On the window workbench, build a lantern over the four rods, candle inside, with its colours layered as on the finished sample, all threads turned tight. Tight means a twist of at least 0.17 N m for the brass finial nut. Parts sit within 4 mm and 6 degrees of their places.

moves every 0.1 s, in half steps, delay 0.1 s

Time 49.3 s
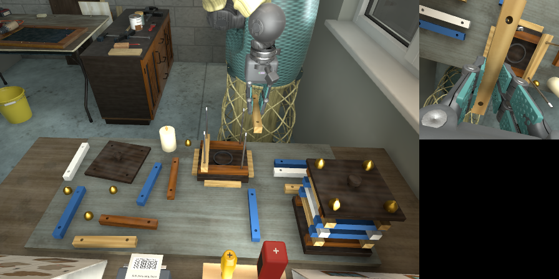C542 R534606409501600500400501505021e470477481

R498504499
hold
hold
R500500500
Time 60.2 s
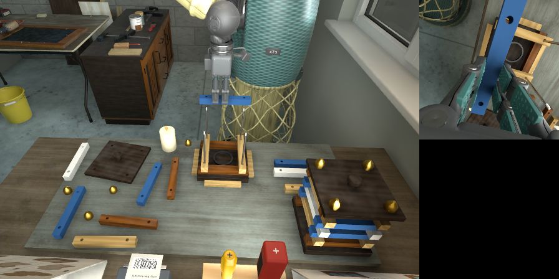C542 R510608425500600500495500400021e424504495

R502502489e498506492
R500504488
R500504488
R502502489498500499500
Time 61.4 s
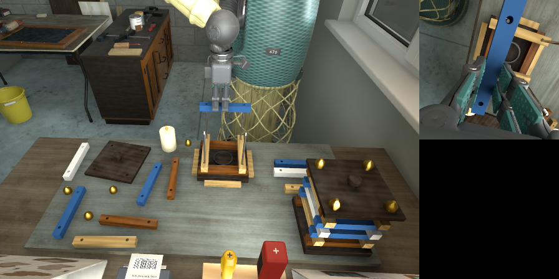C542 R510612422501600500495500400021e425505491

R500498500
R500498500
hold
hold
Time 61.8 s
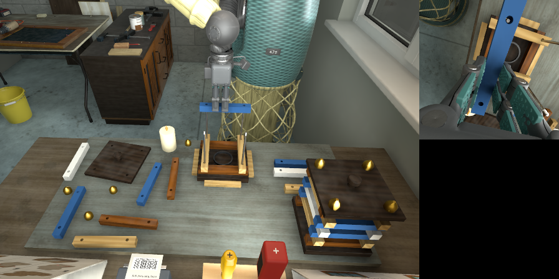C542 R510613422501600500495500400021e425505491

hold
hold
hold
R500498500
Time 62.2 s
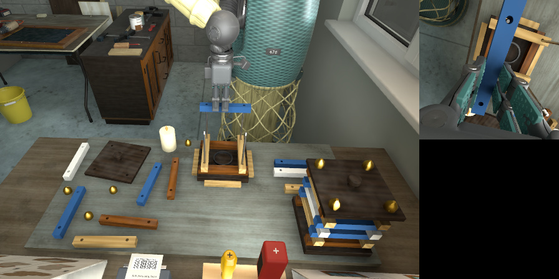C542 R510613422501600500495500400021e425505491

hold
R503498499
hold
R501502498
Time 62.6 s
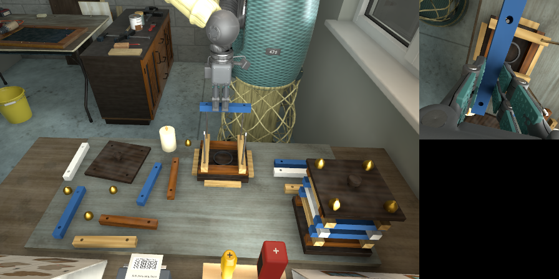C542 R510612422501600500495500400021e425505491

R501506498
R500506500
hold
hold
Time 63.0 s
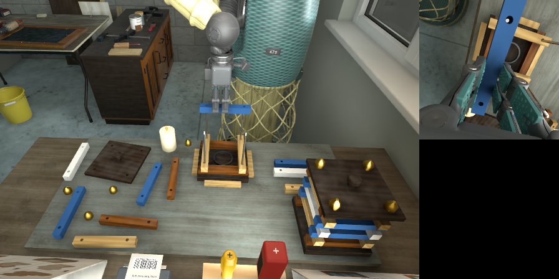C542 R510613421501600500495500400021e425505490

hold
R502526501
R502554501
R501580498e508524460
R500590500e507532455
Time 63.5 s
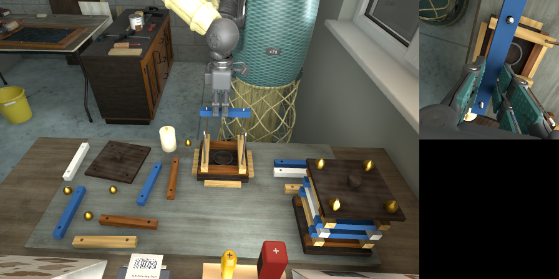C542 R510617422500600500495500400021e426507487

R502588501e507532455
R501578503e508528460
R502558501e507522469
R502536501499500502510e504514482
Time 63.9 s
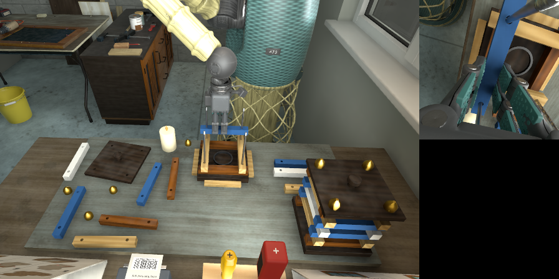C542 R510638421500600500495500400021e428513478

R499516502499500502508e504508490
R500504500e501502498
hold
R502500501
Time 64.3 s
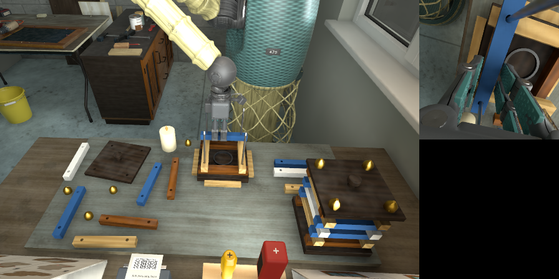C542 R510643421500600499495499400030e429515475

hold
hold
hold
R500470500
R500440500500500500504
